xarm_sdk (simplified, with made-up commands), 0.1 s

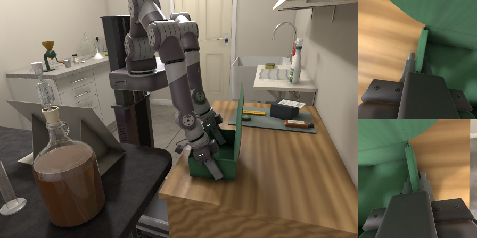R 428 -380 24, 48 4 -88, 16 -99 4, 14. L 391 -151 28, 48 12 -87, 17 -98 -4, 15. Base. Camera 578 -1034 519, -37 84 -40, 92 38 -5
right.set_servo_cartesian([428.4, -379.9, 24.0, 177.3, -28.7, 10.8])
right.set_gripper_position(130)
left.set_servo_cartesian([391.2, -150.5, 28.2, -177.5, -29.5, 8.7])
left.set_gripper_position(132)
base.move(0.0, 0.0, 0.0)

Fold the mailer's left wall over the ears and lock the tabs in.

right.set_servo_cartesian([429.8, -381.2, 16.5, 176.2, -30.4, 11.0])
right.set_gripper_position(88)
left.set_servo_cartesian([391.4, -147.2, 17.2, -176.2, -29.9, 8.2])
left.set_gripper_position(107)
base.move(0.0, 0.1, 0.0)
